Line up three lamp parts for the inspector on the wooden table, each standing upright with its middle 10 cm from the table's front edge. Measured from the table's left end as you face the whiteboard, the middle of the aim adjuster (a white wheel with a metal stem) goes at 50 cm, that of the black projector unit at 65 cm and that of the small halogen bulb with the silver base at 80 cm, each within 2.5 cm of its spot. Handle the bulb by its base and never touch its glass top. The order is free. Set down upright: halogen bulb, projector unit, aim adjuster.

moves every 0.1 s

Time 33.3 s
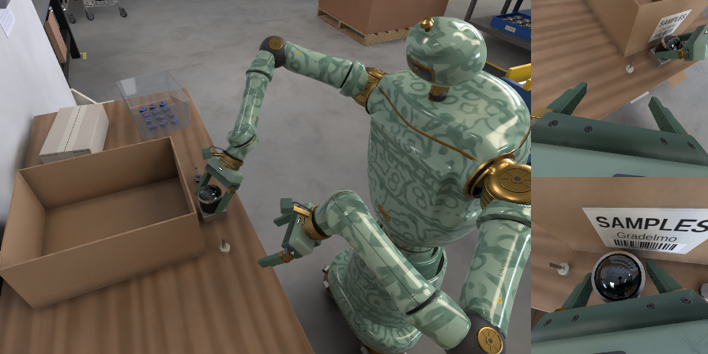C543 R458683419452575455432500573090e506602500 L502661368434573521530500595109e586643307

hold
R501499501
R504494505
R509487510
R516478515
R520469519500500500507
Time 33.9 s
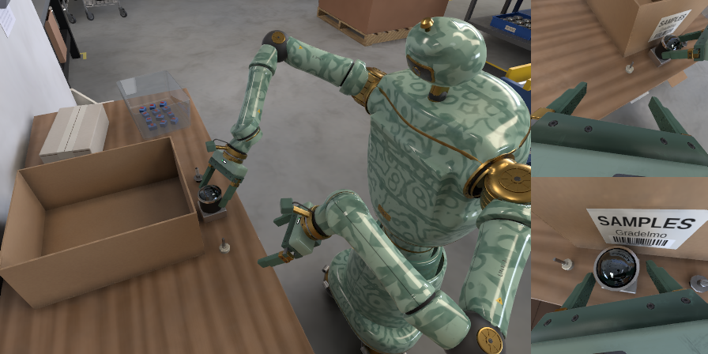C543 R461678423452575455432500573090e509598506 L502661368434573521530500595109e586643307

R523465521
R524464521500501500509
R522467519
R520470517501500500504
R515477513
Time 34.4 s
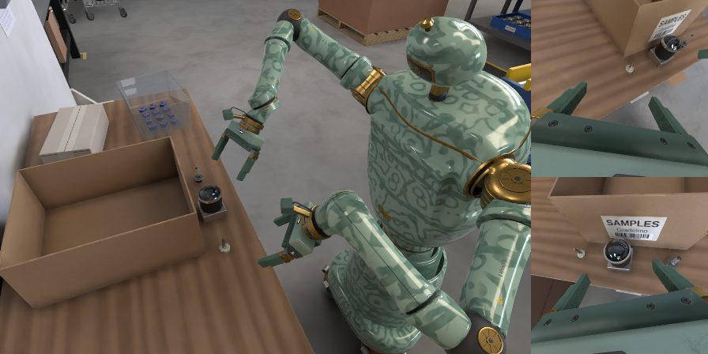C543 R472661433451575455432500574110e521588521 L502661368434572521530500595109e586643307

R510485509
R505493505500500499500
hold
hold
hold
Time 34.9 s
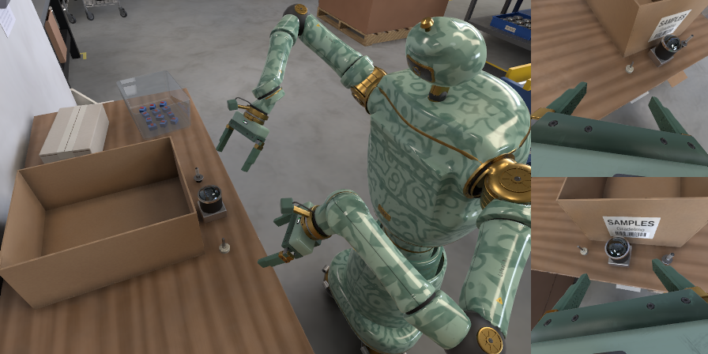C543 R476656436452575456432500574110e524587524 L502661368434573521530500595109e586643307

hold
hold
hold
hold
R501499500
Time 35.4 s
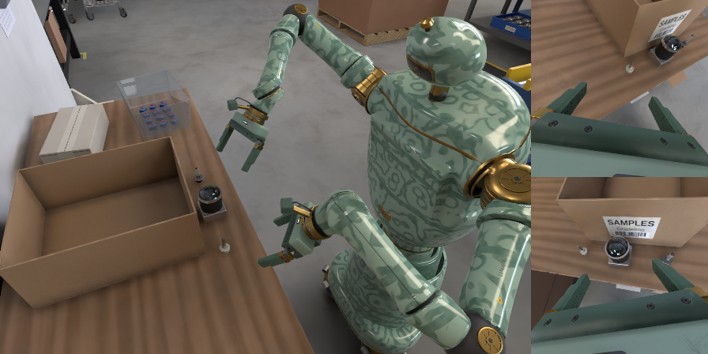C543 R476656436452575456432500574110e524587524 L502661368434573521530500595109e586643307

hold
hold
hold
hold
hold
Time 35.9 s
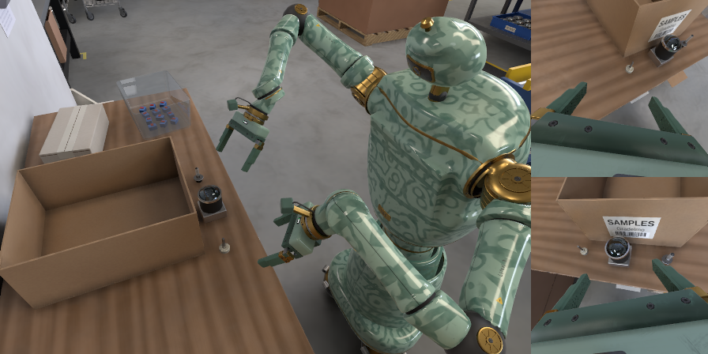C543 R476656436452575456432500574110e524587524 L502661368434573521530500595109e586643307

done
